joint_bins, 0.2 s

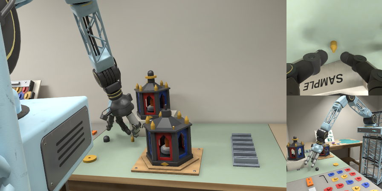R joints -3 61 -2 85 -31 21 -19, 890 -37 47, 28 -21 -94, 65 76 2, 22, tips 0 -24 176, 30 122 160, 0 21 178, -30 122 159. Torso joints 676. Camera -205 -253 423, 97 13 -20, 12 -99 -8

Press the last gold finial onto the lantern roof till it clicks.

127 132 127 126 128 126 129 25 128 132 128 128 127 129 128 125 128 128 127 129 128
